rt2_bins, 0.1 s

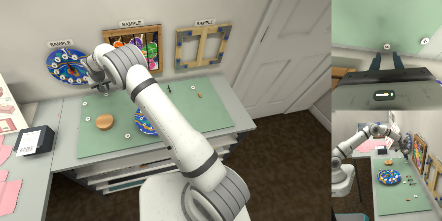R 688 413 78, 27 10 -96, -37 93 -1, 34. Base. Head -7 53. Camera -2 142 747, 59 -7 -80, -12 -99 0

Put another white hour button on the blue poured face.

0 128 128 127 128 128 128 176 128 128 128 128 128
